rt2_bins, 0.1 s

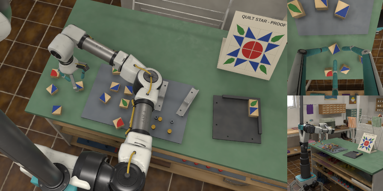R 464 182 66, 0 0 -100, -85 53 0, 55, tips 0 -34 199, 29 17 199, -30 17 200. Base. Camera -72 -283 1333, 39 10 -91, 25 -97 0

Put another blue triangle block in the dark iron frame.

0 128 128 120 128 128 128 175 128 128 128 128 128 128 128 128 128 128 128 128
